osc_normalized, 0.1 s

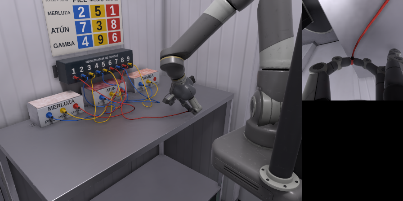R 418 -3 28, 6 -46 -89, 99 -6 10, 4, tips 0 -16 158, 30 111 168, 0 12 160, -30 107 170. Base. Camera -266 682 475, 76 -52 -39, -58 -82 -2

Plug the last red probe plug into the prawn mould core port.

[0.003, -0.002, 0.062, -0.007, -0.014, 0.037, 1.00, 0.000, 0.000, 0.000, 0.000, -0.009, 0.008, 0.000, 0.006, 0.006, 0.000, -0.019, 0.012, 0.000, 0.000, 0.000]
